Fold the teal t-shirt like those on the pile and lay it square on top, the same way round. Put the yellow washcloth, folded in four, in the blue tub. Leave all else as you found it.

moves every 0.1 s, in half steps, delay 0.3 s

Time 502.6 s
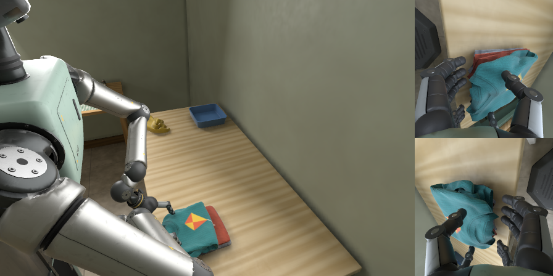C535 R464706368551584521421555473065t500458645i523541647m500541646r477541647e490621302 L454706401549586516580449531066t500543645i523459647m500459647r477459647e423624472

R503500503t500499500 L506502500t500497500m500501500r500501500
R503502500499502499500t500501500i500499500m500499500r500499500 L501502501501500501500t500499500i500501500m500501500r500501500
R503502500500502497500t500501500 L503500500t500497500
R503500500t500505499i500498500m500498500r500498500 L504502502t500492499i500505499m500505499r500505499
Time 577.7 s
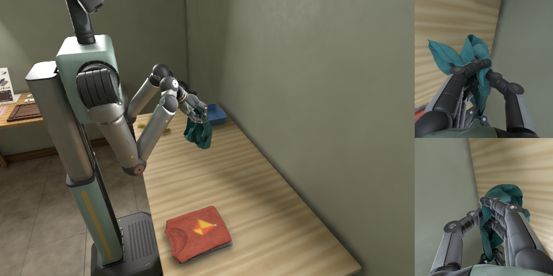C535 R494642493559576527427564478000t500494643i523502644m500512648r477504644e423664434 L481642529562577517570436531003t500510646i523503644m500489650r477500647e389664531

R499540499e501542501 L499538499e503542500
R497538500e501540504 L497538500e503540497
R497538500e501540504 L497538500e501540499
R497540500e501542501 L497540500e501542499
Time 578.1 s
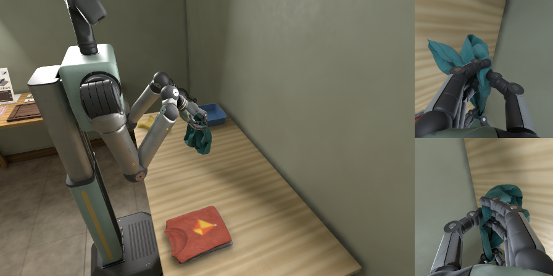C535 R494651493559576527427564478000t500494643i523502644m500512648r477504644e423673434 L481651529562577517570436531003t500510646i523503644m500489650r477500647e389673532

R499534499e504542507 L499534499e507540496
R499522499e504534513 L499522499e512534492
hold
hold
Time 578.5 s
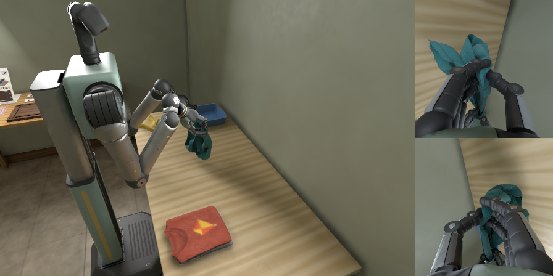C535 R494659493559576527427564478000t500494643i523502644m500512648r477504644e423682434 L481659529562577517570436531003t500510646i523503644m500489650r477500647e389682531

hold
hold
L497500500
hold
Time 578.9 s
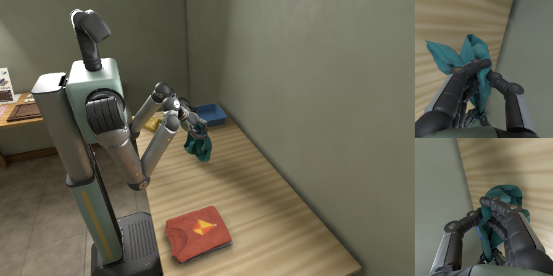C535 R494661493559576527427564478000t500494643i523502644m500512648r477504644e423684436 L481661529562577517570436531003t500510646i523503644m500489650r477500647e391684530

hold
hold
hold
hold
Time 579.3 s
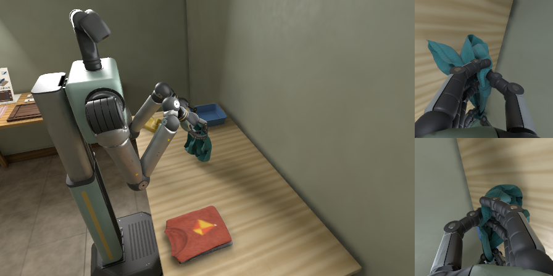C535 R494661493559576527427564478000t500494643i523502644m500512648r477504644e423684435 L481661529562577517570436531003t500510646i523503644m500489650r477500647e390684530

hold
hold
R496500498 L496500498
R485508495499500501500 L485508495499500501500
